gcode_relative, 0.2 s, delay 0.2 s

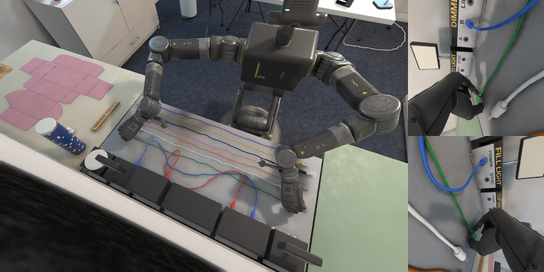R 564 -597 13, -8 -66 -75, 99 -11 0, 10, tips 15 29 124, 15 65 125, 6 43 74, -10 40 66, -21 39 60. L 656 210 14, 7 67 -74, -99 11 0, 11, tips 15 -28 124, 15 -65 125, 6 -43 74, -10 -40 66, -21 -39 60. Base. Camera 870 -75 789, -46 -18 -87, -31 95 -3

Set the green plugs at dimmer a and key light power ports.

T1 G91 G1 X0.0 Y0.0 Z0.0 A0.0 B0.0 C0.0 S0.0
T1 M100 (thumb) 0.6 1.6 0.7
T1 M100 (index) 0.6 -1.0 0.4
T1 M100 (middle) 0.1 0.0 -2.6
T1 M100 (ring) 0.0 0.0 -2.5
T1 M100 (little) 0.8 0.0 -1.2
T2 G91 G1 X0.0 Y0.0 Z0.0 A0.0 B0.0 C0.0 S2.1
T2 M100 (thumb) -0.1 -1.4 0.0
T2 M100 (index) -0.7 2.5 0.1
